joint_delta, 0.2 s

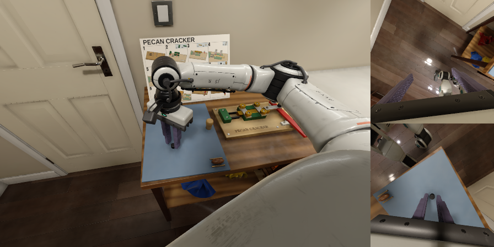R joints 80 39 -78 110 -95 98 131, 422 -148 37, 0 0 -100, 88 48 0, 28. L joints 145 73 -122 118 113 -102 62, 347 349 190, 0 0 -100, 33 -94 0, 128. Torso joints 323. Base. Head -29 46. Camera 140 -40 443, 61 -34 -72, -49 -87 0

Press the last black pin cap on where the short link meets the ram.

R487501492500484487499500 B500500500
